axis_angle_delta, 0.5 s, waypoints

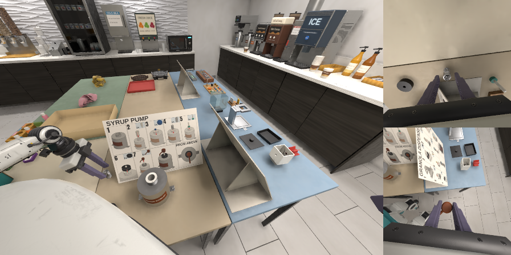R 387 -216 360, 26 15 -95, 50 -87 0, 32. L 223 564 54, 21 -20 -96, 70 72 0, 48. Base. Head 30 40. Camera 144 42 595, 66 38 -64, 50 -87 0

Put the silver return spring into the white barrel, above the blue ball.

right position: 0.0 0.0 0.0; gripper: 2.3
left position: 0.1 -0.2 -0.6; rotation: 0.65 0.09 -0.75 0.5; gripper: 0.8
base: 0.0 0.0 0.0
head: -0.1 0.0
